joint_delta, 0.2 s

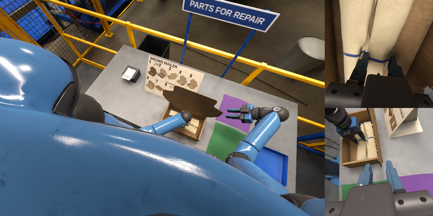R joints 22 16 83 45 -113 -99, 501 -228 243, -1 71 -71, 100 1 -1, 30. L joints -37 3 74 -4 -71 -52, 391 4 32, 12 0 -99, -99 -1 -12, 42. Torso joints 840. Base. Camera 84 24 962, 36 17 -92, 42 -91 0

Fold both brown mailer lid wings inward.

L499485566501449497500 B500500500
